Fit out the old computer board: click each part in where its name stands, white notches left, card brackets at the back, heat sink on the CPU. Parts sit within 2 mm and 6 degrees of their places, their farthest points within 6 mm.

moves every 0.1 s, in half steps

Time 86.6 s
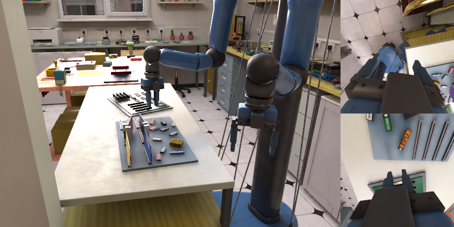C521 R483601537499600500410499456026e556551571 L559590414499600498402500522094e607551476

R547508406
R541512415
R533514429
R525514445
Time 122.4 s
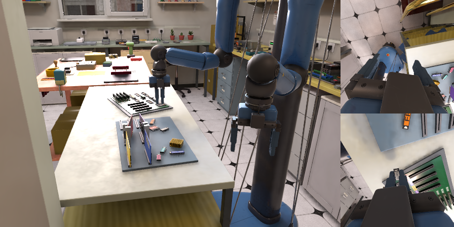C521 R489602555500600499401500483014e566551575 L559590414499600498402500522094e607551476

R461494601502478501500
R463496602502478501500
R463496602502476501500
R463494602502476501500
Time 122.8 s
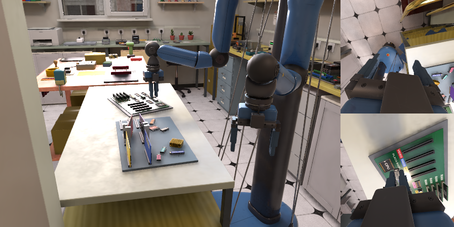C521 R480600577500600499406500467014e561551575 L559590414499600498402500522094e607551476

R461494601503478499500
R461496601503478499500
R461498601502480501500
R461500601502482501500
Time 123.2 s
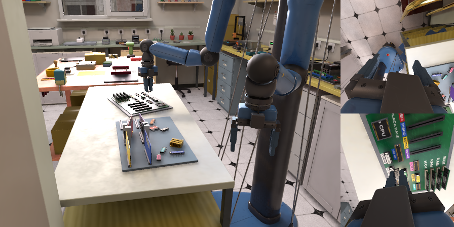C521 R472600599500600499412500452014e550550578 L559590414499600499402500522094e607551476

R464504600502488501500
R464506595
R470512582
R476516565
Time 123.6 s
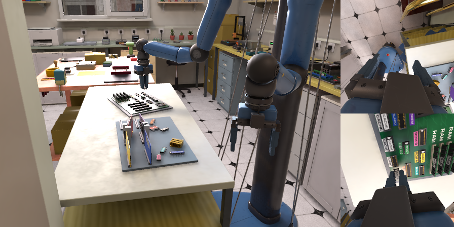C521 R465602619500600499414500449014e539547586 L559590414499600498402500522094e607551476

R485522540
R491524518
R497518505
R499508502
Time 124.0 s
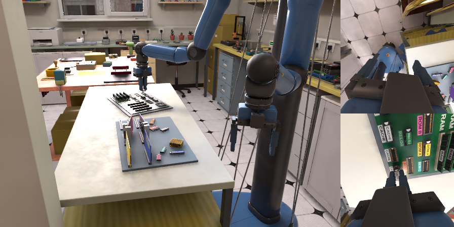C521 R463607623500600500414500449014e535546588 L559590414499600498402500522094e607551476

hold
hold
R502510501
R502518501
